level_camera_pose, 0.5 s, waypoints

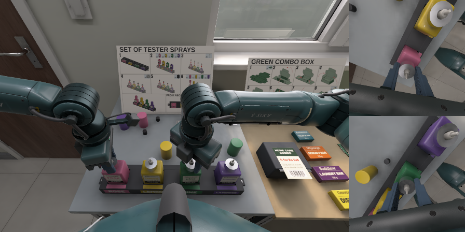R 46 383 205, 1 100 0, 74 0 -68, 32. L -174 384 208, -1 100 0, 24 1 -97, 32. Base. Head 0 45. Camera 506, 0 70 71, 100 0 0
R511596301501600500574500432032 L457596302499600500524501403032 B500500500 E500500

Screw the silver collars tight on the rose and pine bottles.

R511596301500600500595500530043 L457596302498600501432499427000 E503499
